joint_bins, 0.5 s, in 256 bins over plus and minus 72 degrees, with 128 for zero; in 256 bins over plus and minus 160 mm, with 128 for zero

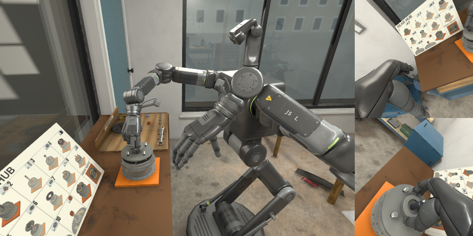R joints 100 19 -103 79 116 -48 -28, 515 36 143, 1 -1 -100, 20 98 -1, 49, tips 15 13 125, 24 76 125, 6 78 125, -10 42 56, -22 42 51. L joints 84 86 -47 125 87 -91 38, 359 364 301, 0 -1 -100, -100 0 0, 96, tips 15 12 123, 21 -106 124, 4 -106 125, -13 -107 122, -28 -104 102. Torso joints 316. Base. Camera 511 765 617, -21 -88 -43, -97 23 0

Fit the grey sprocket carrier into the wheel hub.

127 128 128 128 127 129 128 90 128 128 128 128 128 128 128 128 128 128 128 128 128 128 128 128 128 128 128 128 128 128 255 128 128 128 128 128 128 128 128 128 128 128 128 128 128 128 128 128 128 128
